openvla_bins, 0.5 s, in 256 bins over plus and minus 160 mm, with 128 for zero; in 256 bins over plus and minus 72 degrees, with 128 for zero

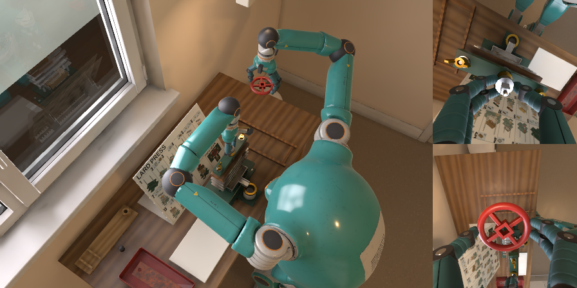R 182 -236 1503, 2 54 84, 84 44 -31, 85, tips 0 -52 145, 12 50 147, -12 49 147. L 50 17 1440, 3 58 81, -19 80 -57, 20, tips 0 20 145, 12 -19 147, -12 -15 145. Base. Camera 1511, -1 -55 -84

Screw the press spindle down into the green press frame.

128 128 128 128 128 128 142 128 128 128 128 128 128 128 128 128 128 115 107 128 128 128 68 128 140 130 128 117 129 128 118 130 128 128 128
